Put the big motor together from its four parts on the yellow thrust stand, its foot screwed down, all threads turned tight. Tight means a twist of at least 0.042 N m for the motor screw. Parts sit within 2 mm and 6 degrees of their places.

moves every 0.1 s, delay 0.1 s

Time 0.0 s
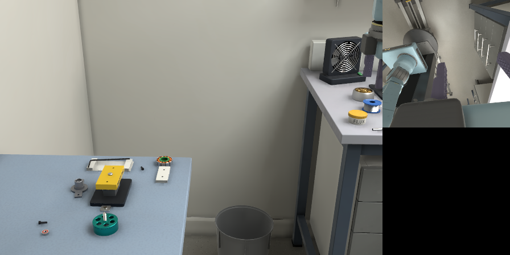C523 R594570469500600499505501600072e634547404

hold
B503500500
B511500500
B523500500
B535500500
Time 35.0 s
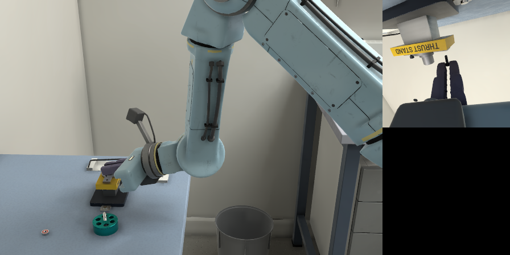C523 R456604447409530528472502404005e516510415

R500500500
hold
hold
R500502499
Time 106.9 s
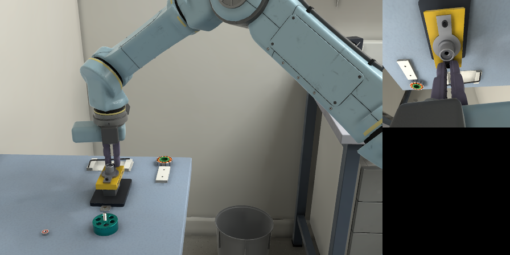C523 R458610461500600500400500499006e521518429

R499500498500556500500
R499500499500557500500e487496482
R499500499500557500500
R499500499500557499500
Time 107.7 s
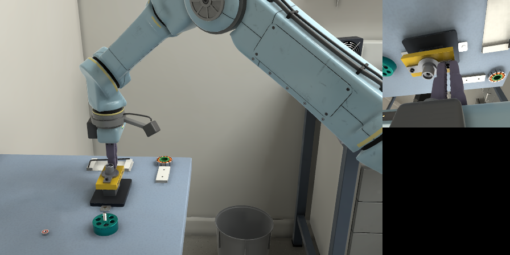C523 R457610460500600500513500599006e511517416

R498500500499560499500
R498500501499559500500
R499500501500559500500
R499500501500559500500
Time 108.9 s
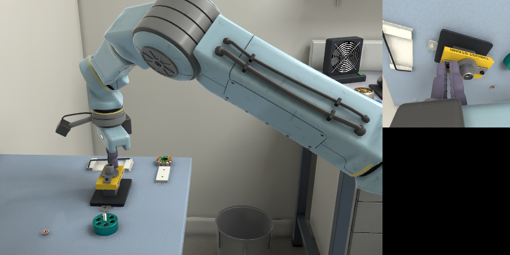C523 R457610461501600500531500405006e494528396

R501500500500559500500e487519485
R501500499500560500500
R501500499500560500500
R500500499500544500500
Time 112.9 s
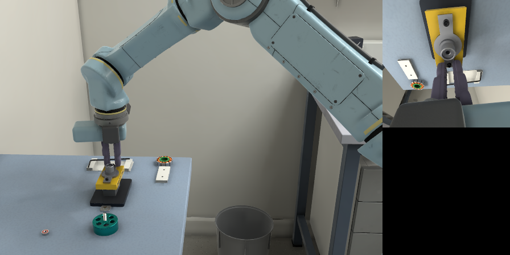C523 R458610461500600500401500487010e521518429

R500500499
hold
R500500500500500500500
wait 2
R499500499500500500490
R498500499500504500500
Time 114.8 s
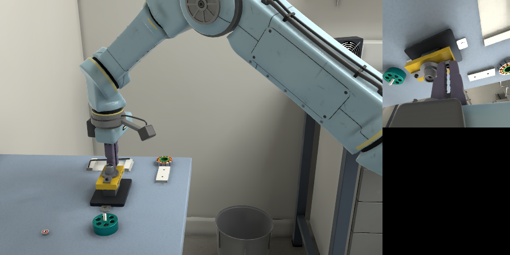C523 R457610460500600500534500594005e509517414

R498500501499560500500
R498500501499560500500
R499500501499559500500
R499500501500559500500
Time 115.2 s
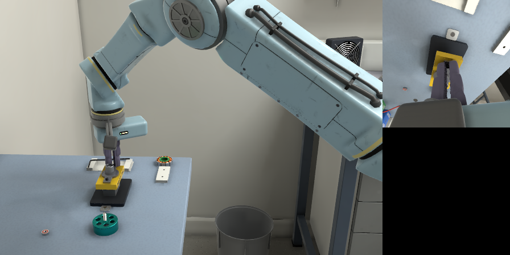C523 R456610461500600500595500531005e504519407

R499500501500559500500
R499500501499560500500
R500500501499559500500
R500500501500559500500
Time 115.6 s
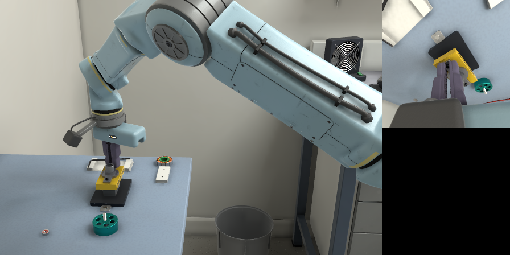C523 R456610461500600500584500445005e498524401

R500500501500560500500
R501500501500560500500
R501500500500559501500
R501500500500560501500
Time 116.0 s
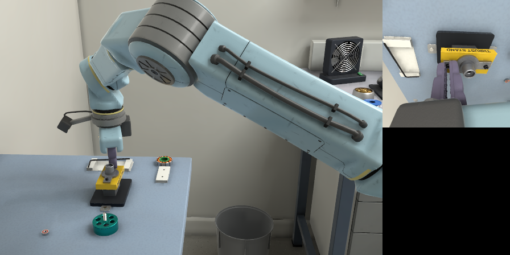C523 R457610461501600500509499400005e493529395

R501500500500560500500
R501500499500559500500e487522487
R500500500500543500500
R500500500500519500500
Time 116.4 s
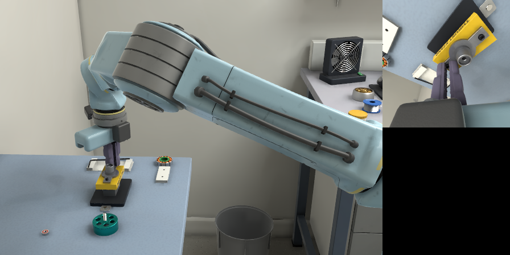C523 R457610461500600499428500431005e488537389

hold
hold
R501496501500499500510
R501493502500495500504
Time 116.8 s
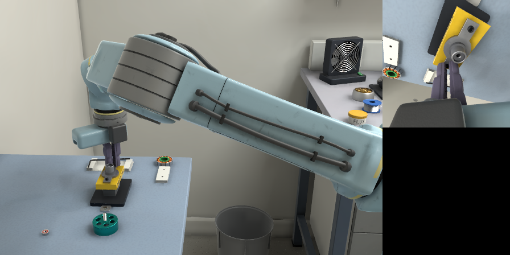C523 R457610461500600499417500445005e487539388

R500494502500475500500
R500499502500453500500
R499500502500443500500
R498499501500440500500
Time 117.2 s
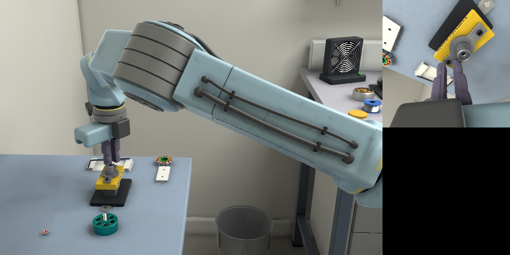C523 R457608462500600500442500418010e489535390

R497500500500440500500
R497500500500440501500
R498500499500441501500
R498499499501440500500
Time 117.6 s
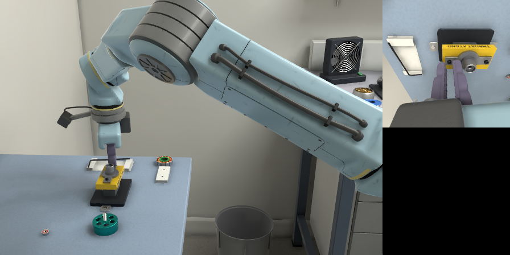C523 R456608462500600500528500404010e495527396

R498500498501441500500
R498500498500441500500
R500500498500441499500
R500499498500441500500
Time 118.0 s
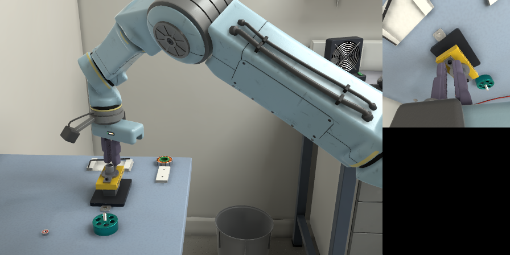C523 R456608461500600500593500463010e500522403

R500500497500440500500
R501500498501441500500
R502500497501441500500
R502499498500440500500
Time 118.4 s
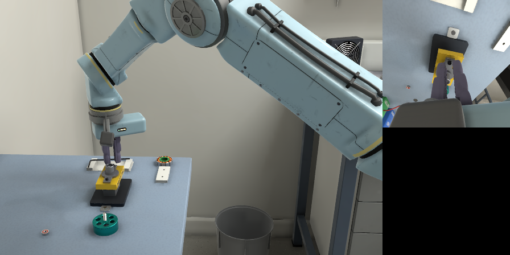C523 R456608460500600500587500549010e506518409

R502500499500441500500
R502501499500441500500
R503500499500441500500
R503499501501442500500
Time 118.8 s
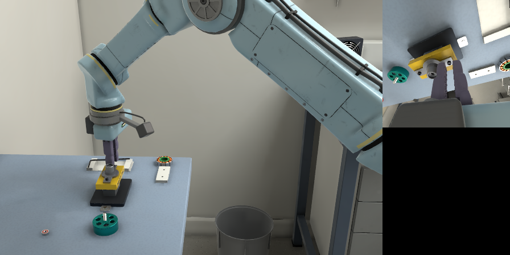C523 R457608459500600500515500599010e512516416

R503500501501442500500
R502500501500443500500
R502500502500444500500
R502501503500443500500
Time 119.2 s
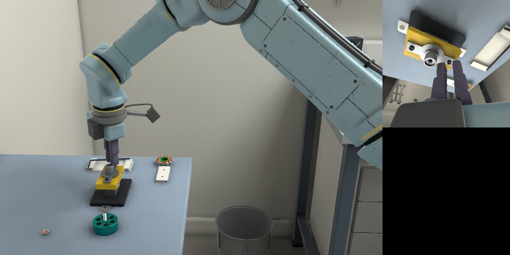C523 R458608460500600500434500575010e517515422

R501503502500443500500
R500506502500444500500
R500506502500460500500
R500503501500484500500
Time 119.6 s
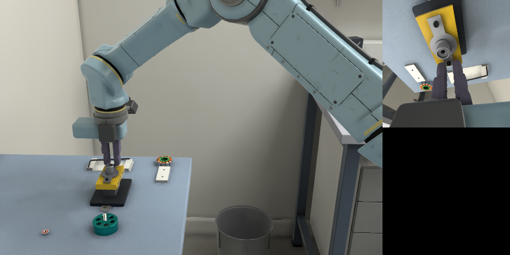C523 R458609461500600500400500499010e521517429

hold
hold
R499500500499500500490
R499500499499504500500
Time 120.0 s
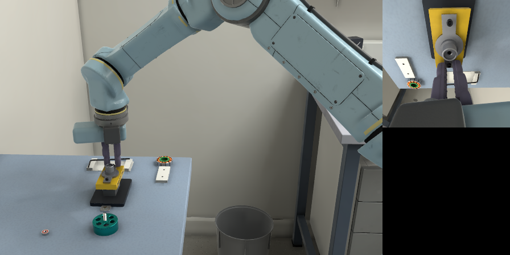C523 R458610461500600500401500485010e522518430

R499500499500523500500
R500500498500543500500
R500500498500553500500
R499500498500557500500
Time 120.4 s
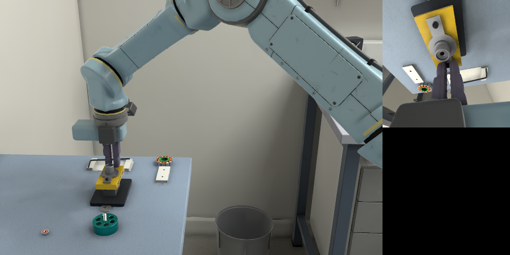C523 R458610461500600500401500517006e520518428

R499500498500556500500
R499500498500557500500
R498500499499557500500
R498500499499558500500e485501482
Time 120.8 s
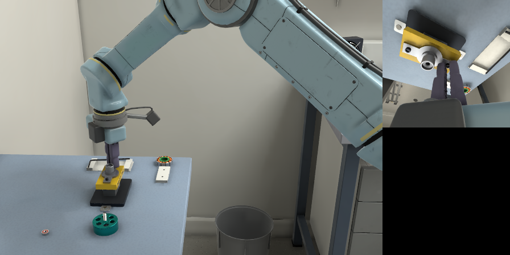C523 R457610460500600500449500586005e516516421

R498500499500559499500
R498500500500559499500
R498500500500560500500
R498500501500559500500
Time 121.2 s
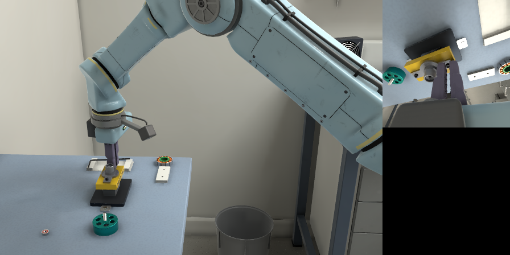C523 R457610460500600500534500594005e509517414

R498500501499559500500
R499500501499560500500
R499500501500559500500
R499500501500559500500
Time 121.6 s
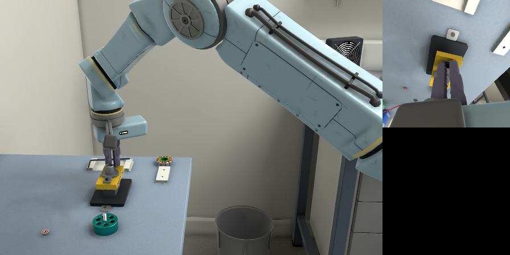C523 R456610461500600500595500531005e504519407

R499500501499560500500
R500500501499560500500
R500500501500559500500
R500500501500560500500
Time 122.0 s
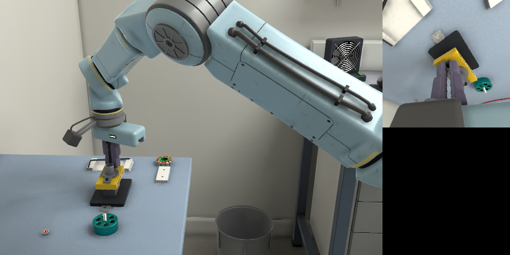C523 R456610461501600500584499446006e498523401

R501501501500559500500
R501501501500560501500
R502501501500560500500
R502501500500560500500
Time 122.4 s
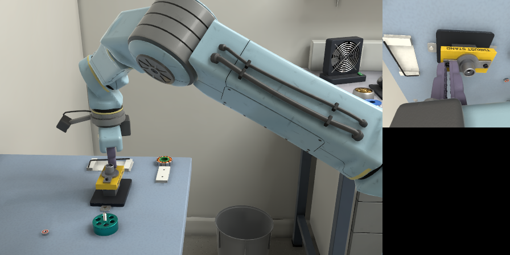C523 R457610461500600500510500400005e493529395

R502501500500559500500e488520486
R502501499500559500500
R502501499500544500500
R501501499500520500500
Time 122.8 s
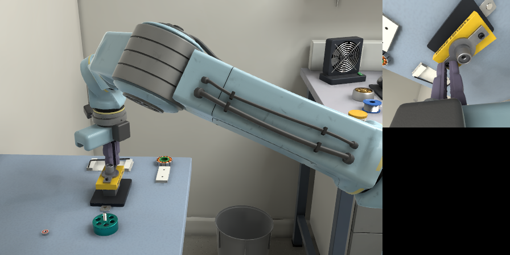C523 R457610461500600500428500431005e488537389

hold
hold
R500501500499500500510
R500501500499500500504
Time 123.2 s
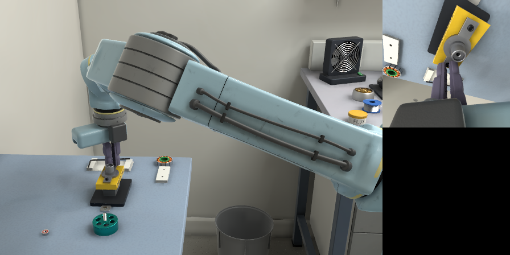C523 R457610461500600500417500444005e487539388

hold
R500501499
hold
R500500500
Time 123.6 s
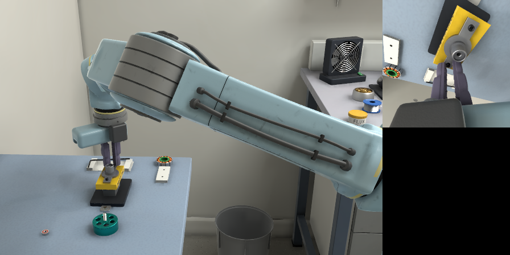C523 R458610461500600500417500445010e487539388

R500497500
R501492501
R501488501
R501489501
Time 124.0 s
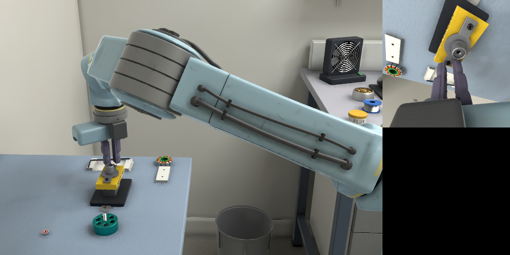C523 R458607461500600499417500444010e488538388

R500492500
R500495500
hold
hold
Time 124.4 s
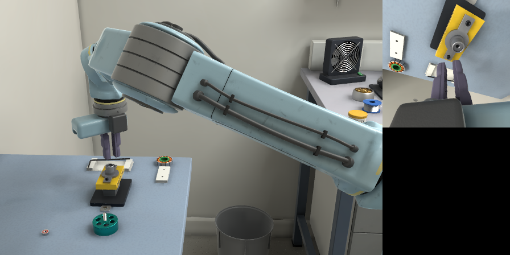C523 R458604461500600499417499444010e489536388

R500500500500499500500
R500498499500493500500
R500496498501485500500
R499494495501472500500
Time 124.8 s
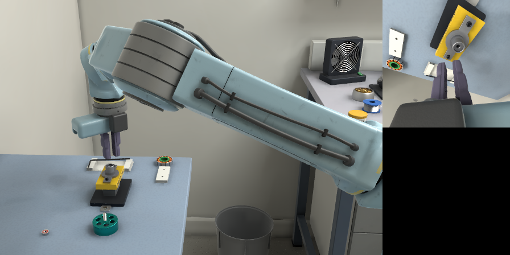C523 R458604461500600500421500438010e489535388

R498493492500460500500
R499493492500454500500
R499495492500451500500
R498497491500450500500
